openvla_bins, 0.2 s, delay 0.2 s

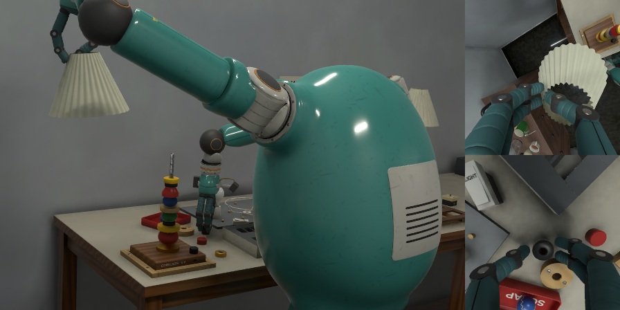R -72 194 1931, -7 98 19, -20 17 -96, 36, tips 0 -27 146, 12 26 146, -12 26 146. L -341 -207 1432, -28 95 16, 96 26 14, 0, tips 0 9 145, 12 -6 146, -12 -6 146. Base. Camera 601, 7 -98 -19

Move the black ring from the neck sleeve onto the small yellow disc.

128 128 128 128 128 128 51 128 130 128 128 127 128 128 127 128 128 128 128 128 128 128 0 128 128 128 128 128 128 128 128 128 128 128 128
